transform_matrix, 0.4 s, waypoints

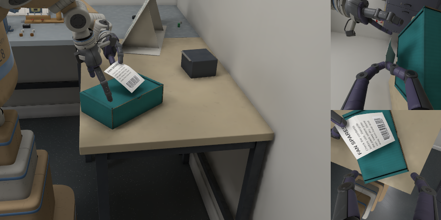R 399 -128 124, 22 18 -96, 34 -93 -9, 125, tips 0 -73 146, 0 68 147. L 463 -6 143, 22 -97 -13, -23 7 -97, 0, tips 0 5 145, 0 -6 146. Base. Camera 408 -1116 636, 16 84 -52, 99 -16 5
right matrix: 0.912 0.344 0.222 0.399 0.309 -0.934 0.178 -0.128 0.268 -0.094 -0.959 0.124; gripper: 0.125; thumb: 0.000 -0.073 0.146; index: 0.000 0.068 0.147
left matrix: -0.947 -0.235 0.220 0.463 -0.243 0.075 -0.967 -0.006 0.211 -0.969 -0.128 0.143; gripper: 0.000; thumb: 0.000 0.005 0.145; index: 0.000 -0.006 0.146
base: 0.000 0.000 0.000

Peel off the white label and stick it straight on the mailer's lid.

right matrix: 0.956 0.093 0.278 0.391 0.040 -0.981 0.190 -0.141 0.291 -0.171 -0.941 0.147; gripper: 0.095; thumb: 0.000 -0.059 0.146; index: 0.000 0.048 0.147
left matrix: -0.941 -0.302 0.154 0.472 -0.183 0.072 -0.981 -0.004 0.285 -0.951 -0.122 0.143; thumb: 0.000 -0.012 0.135; index: 0.000 0.023 0.127
